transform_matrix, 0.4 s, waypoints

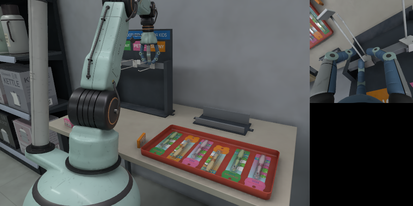R 500 177 310, 0 -1 -100, 85 52 -1, 27, tips 0 -22 146, 20 11 147, -17 10 146. Base. Camera -431 -480 493, 78 53 -34, 55 -83 -3
matrix: -0.522 0.853 0.002 0.500 0.853 0.522 -0.013 0.177 -0.012 -0.005 -1.000 0.310; gripper: 0.027; thumb: 0.000 -0.022 0.146; index: 0.020 0.011 0.147; middle: -0.017 0.010 0.146
base: 0.000 0.000 0.000

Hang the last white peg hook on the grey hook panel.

matrix: -0.544 0.839 0.019 0.502 0.839 0.544 -0.017 0.176 -0.025 0.007 -1.000 0.323; gripper: 0.031; thumb: 0.000 -0.023 0.146; index: 0.020 0.011 0.146; middle: -0.022 0.013 0.147
